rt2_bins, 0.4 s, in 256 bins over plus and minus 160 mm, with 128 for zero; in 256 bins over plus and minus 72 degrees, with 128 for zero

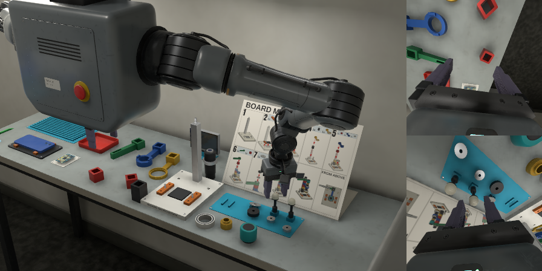R 403 -304 82, 14 14 -98, -70 71 0, 44. L 315 326 139, 0 0 -100, -100 3 0, 94. Base. Camera -789 -844 914, 74 50 -44, 55 -83 -2

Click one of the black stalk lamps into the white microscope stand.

0 128 128 113 128 128 128 136 128 128 128 128 128 128 0 128 128 128
